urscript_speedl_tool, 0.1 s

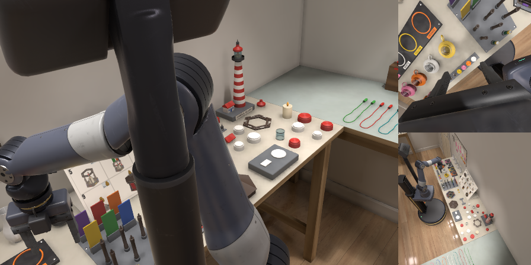R -355 551 502, -1 100 5, 95 -1 31, 74. Base. Camera 772, -4 52 85, 100 8 0

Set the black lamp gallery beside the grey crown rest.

speedl(in_tool([0.224, -0.041, 0.080, -0.03, 0.16, 0.13]), a=5)
rq_move(83)
set_base([0.000, 0.000, 0.00])
